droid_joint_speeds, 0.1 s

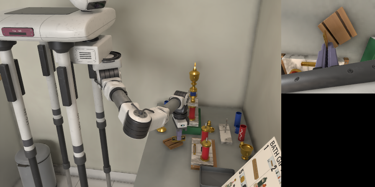R joints 62 83 -105 133 -105 84 -125, 576 32 62, -1 0 -100, -31 95 0, 3. Torso joints 667. Base. Camera 625 -1096 856, -19 88 -44, 98 20 -3

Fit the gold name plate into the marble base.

[0.03, -0.03, 0.07, -0.09, 0.04, 0.05, 0.60, 1.00, 0.000, 0.000, 0.000, 0.00]
